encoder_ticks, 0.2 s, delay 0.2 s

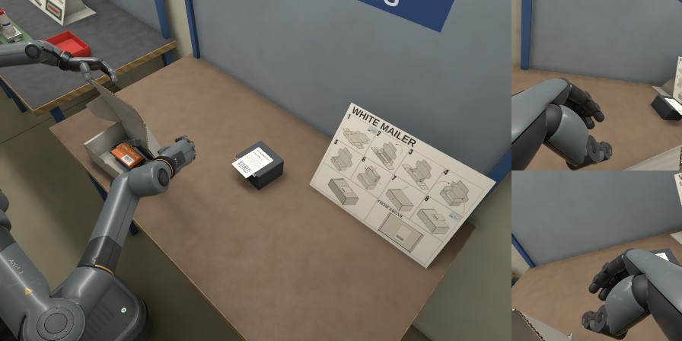R joints -20 71 -3 133 42 -25 89, 517 -248 1057, 29 76 -58, 93 -36 0, 27, tips 17 25 124, 26 69 125, 6 69 125, -15 69 121. L joints 28 71 -34 109 106 -31 30, 587 157 1046, -11 -81 -57, -99 14 -1, 30, tips 17 -24 124, 26 -70 125, 6 -70 125, -15 -71 121. Torso joints 726. Base. Camera 118 -870 1811, 49 39 -78, 61 -79 0
1825,2855,2010,3560,2529,1764,3064,27,17,25,124,26,69,125,6,69,125,-15,69,121,2363,2850,1660,3292,3254,1692,2386,30,17,-24,124,26,-70,125,6,-70,125,-15,-71,121,726,0,0,2048

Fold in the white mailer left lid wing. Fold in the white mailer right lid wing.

1786,2818,2039,3580,2487,1743,3081,31,17,23,124,26,71,125,6,71,125,-14,70,121,2362,2849,1664,3287,3264,1678,2372,62,17,-8,124,27,-86,125,6,-87,125,-16,-86,121,726,0,0,2048
